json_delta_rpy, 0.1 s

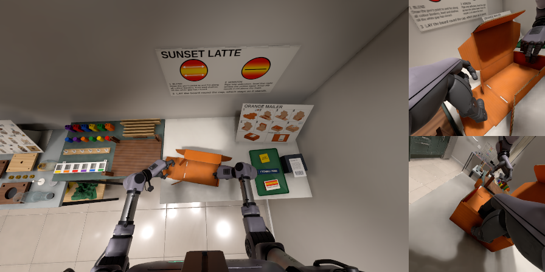R 298 -97 41, 1 18 -98, 6 98 18, 5, tips 15 40 122, 22 60 125, 5 59 124, -12 43 55, -28 41 51. L 337 200 107, -4 -43 -90, -87 46 -19, 30, tips 16 -15 108, 24 -77 110, 5 -44 75, -11 -40 66, -27 -37 60. Base. Camera 216 -1 975, 36 -1 -93, -2 -100 0

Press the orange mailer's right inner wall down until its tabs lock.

{"right": {"position": {"x": -1.0, "y": -2.1, "z": -0.6}, "rotation": {"roll": -0.1, "pitch": -0.1, "yaw": 1.7}, "grip": 0.01}, "left": {"position": {"x": -3.2, "y": 0.8, "z": 0.1}, "rotation": {"roll": 0.1, "pitch": 0.0, "yaw": 0.5}}}
